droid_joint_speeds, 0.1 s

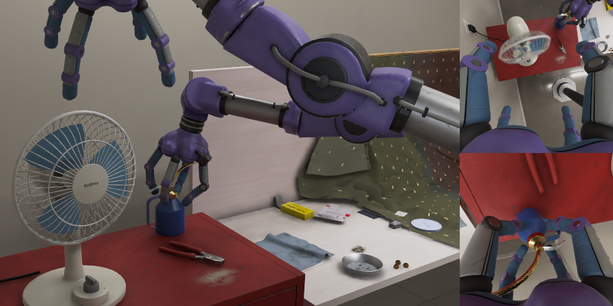R joints 75 4 21 38 -98 22, 875 -287 256, 26 10 -96, 96 6 26, 66, tips 0 -42 179, 42 0 179, 0 43 179, -42 0 179. L joints 101 1 30 134 158 -149, 778 178 664, 21 -34 -92, -7 -94 33, 195, tips 0 110 179, 110 0 179, 0 -110 179, -110 0 179. Camera 279 1050 786, 30 -91 -27, -95 -32 2

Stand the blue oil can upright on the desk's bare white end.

[0.01, 0.00, -0.03, -0.01, 0.03, -0.02, 0.72, 0.000, 0.061, 0.000, -0.062, 0.000, -0.001, 0.000, -0.062, 0.000, 0.062, 0.000, -0.001, 0.00, 0.00, -0.01, 0.01, -0.02, 0.01, 0.00, 0.000, 0.000, 0.000, 0.000, 0.000, 0.000, 0.000, 0.000, 0.000, 0.000, 0.000, 0.000]
